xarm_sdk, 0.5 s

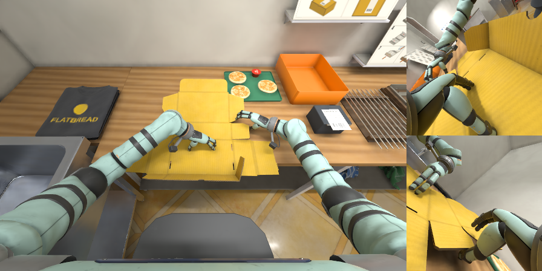R 554 -176 859, 35 55 -75, 41 63 66, 52, tips 11 6 105, 18 71 105, 4 71 105. L 437 4 832, 1 -4 -100, -7 100 -4, 81, tips 13 13 102, 18 -89 104, 3 -89 105. Base. Head 0 52. Camera 96 -1 1427, 57 0 -82, 0 -100 0
right.set_servo_cartesian([554.5, -176.1, 859.1, 138.9, -0.2, 147.2])
right.set_gripper_position(549)
right.move_thumb(11.4, 6.2, 104.6)
right.move_index(17.7, 70.9, 105.4)
right.move_middle(3.5, 70.8, 105.5)
left.set_servo_cartesian([437.3, 3.9, 832.3, -177.7, 0.3, -176.2])
left.set_gripper_position(850)
left.move_thumb(12.6, 12.8, 101.8)
left.move_index(17.8, -89.0, 104.3)
left.move_middle(3.4, -89.5, 105.0)
base.move(0.0, 0.0, 0.0)
head.move(-0.1, 51.9)

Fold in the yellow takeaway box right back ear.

right.set_servo_cartesian([531.5, -130.8, 902.4, 145.8, -0.2, 163.1])
right.set_gripper_position(536)
right.move_thumb(13.9, 7.9, 104.5)
right.move_index(17.7, 71.1, 105.4)
right.move_middle(3.5, 70.5, 105.4)
left.set_servo_cartesian([437.0, 5.2, 820.8, -177.5, 0.0, -176.3])
left.set_gripper_position(781)
left.move_thumb(11.7, 4.4, 103.7)
left.move_middle(3.4, -85.5, 107.1)
